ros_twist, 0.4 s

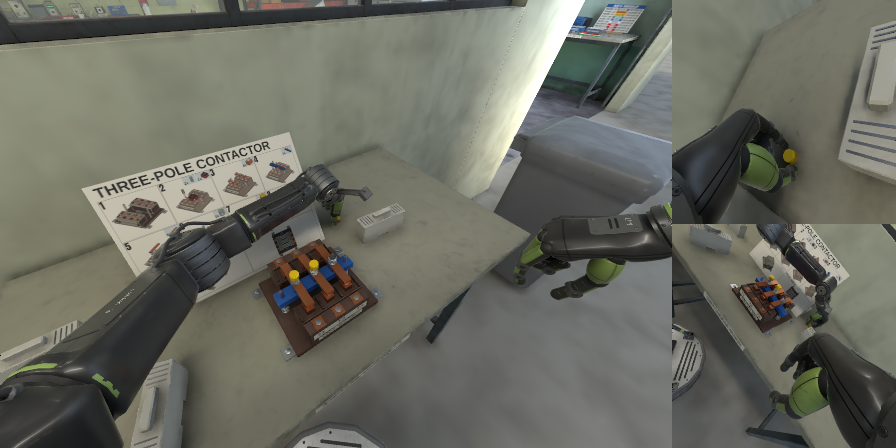R 336 -277 212, 0 0 -100, 43 90 0, 18, tips 15 24 124, 15 70 125, 6 44 74, -10 40 66, -21 39 60. L 670 58 15, 0 1 -100, -99 13 0, 12, tips 15 -28 124, 16 -67 125, 6 -43 73, -9 -40 65, -21 -39 59. Base. Camera 105 6 535, 72 7 -70, 9 -100 0

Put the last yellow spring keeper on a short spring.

right_twist: {linear: {x: 0.000, y: 0.000, z: 0.000}, angular: {x: 0.00, y: 0.00, z: 0.00}}
right_gripper: {position: 0.018}
right_thumb: {thumb_x: 0.000, thumb_y: 0.000, thumb_z: 0.000}
right_index: {index_x: 0.000, index_y: 0.000, index_z: 0.000}
right_middle: {middle_x: 0.000, middle_y: 0.000, middle_z: 0.000}
right_ring: {ring_x: 0.000, ring_y: 0.000, ring_z: 0.000}
right_little: {little_x: 0.000, little_y: 0.000, little_z: 0.000}
left_twist: {linear: {x: -0.001, y: -0.001, z: 0.000}, angular: {x: 0.00, y: 0.00, z: 0.02}}
left_gripper: {position: 0.017}
left_thumb: {thumb_x: 0.000, thumb_y: 0.003, thumb_z: -0.001}
left_index: {index_x: -0.002, index_y: -0.002, index_z: 0.000}
left_middle: {middle_x: 0.000, middle_y: 0.000, middle_z: 0.000}
left_ring: {ring_x: 0.000, ring_y: 0.000, ring_z: 0.000}
left_little: {little_x: 0.000, little_y: 0.000, little_z: 0.000}
cmd_vel: {linear: {x: 0.000, y: 0.000}, angular: {z: 0.000}}
